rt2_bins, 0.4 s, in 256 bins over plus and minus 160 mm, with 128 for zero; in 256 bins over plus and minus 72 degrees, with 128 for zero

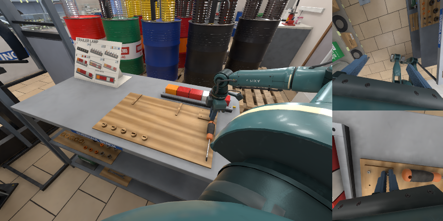R 313 -540 32, 0 -1 -100, -76 65 -1, 8. L 401 361 356, 0 -1 -100, 0 -100 1, 110. Base. Head -40 40. Camera 94 -55 476, 58 -49 -65, -64 -77 0

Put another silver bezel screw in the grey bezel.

0 128 128 134 128 128 128 255 128 128 128 128 128 128 0 128 128 128 128 128
